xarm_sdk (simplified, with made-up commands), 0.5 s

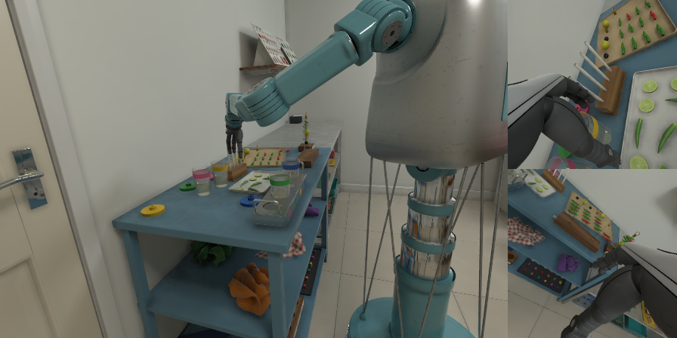R 338 -344 252, 0 0 -100, 87 50 0, 96, tips 15 -12 123, 21 106 124, 4 106 125. L 540 388 143, 0 0 -100, -99 14 0, 84, tips 15 3 125, 21 -96 125, 4 -96 125. Base. Camera -415 831 378, 84 -46 -28, -49 -87 -7
right.set_servo_cartesian([337.6, -343.6, 251.7, 180.0, 0.1, 119.7])
right.set_gripper_position(850)
right.move_thumb(15.0, -12.0, 123.1)
right.move_index(21.2, 105.6, 124.2)
right.move_middle(4.1, 106.3, 125.3)
left.set_servo_cartesian([540.0, 388.3, 142.9, 179.9, -0.1, -98.0])
left.set_gripper_position(747)
left.move_thumb(15.3, 3.0, 124.5)
left.move_index(21.0, -96.2, 125.4)
left.move_middle(3.8, -96.5, 125.0)
base.move(0.0, 0.0, 0.0)

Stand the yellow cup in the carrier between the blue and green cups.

right.set_servo_cartesian([337.5, -343.4, 251.8, 180.0, 0.1, 119.7])
left.set_servo_cartesian([590.3, 443.9, 138.3, 180.0, 0.4, -100.8])
left.set_gripper_position(752)
left.move_thumb(15.1, 3.3, 124.5)
left.move_index(21.0, -97.0, 125.4)
left.move_middle(3.9, -96.5, 125.0)
base.move(-0.1, 0.1, 0.0)
